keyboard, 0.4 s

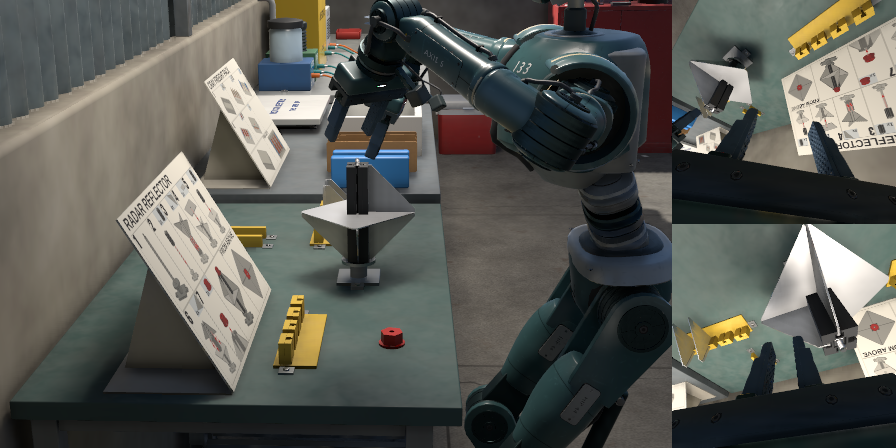R 62 429 1886, -35 94 7, -19 0 -98, 22. L 16 320 1553, -32 84 44, -81 0 -58, 60. Base. Camera 664, -1 29 96, 100 2 0

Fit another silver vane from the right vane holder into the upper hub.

R> a20 f26 w84 e7
